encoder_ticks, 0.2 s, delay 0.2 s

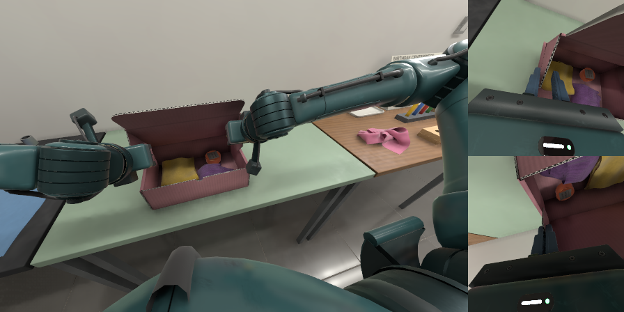R joints 115 46 -107 133 56 -78 96, 464 -145 968, 72 0 -70, 3 100 3, 2. L joints 120 39 -116 136 -132 78 109, 458 131 963, 79 1 -62, 4 -100 3, 23. Torso joints 300. Base. Head -16 42. Camera 109 -23 1235, 72 -20 -67, -27 -96 0
3352,2566,825,3560,2688,1166,3141,2,3413,2495,723,3597,551,2931,3287,23,300,0,0,2048,1866,2525

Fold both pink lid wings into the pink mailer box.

3352,2562,825,3553,2699,1166,3135,3,3489,2535,781,3609,762,2918,3207,28,300,0,0,2048,1866,2525
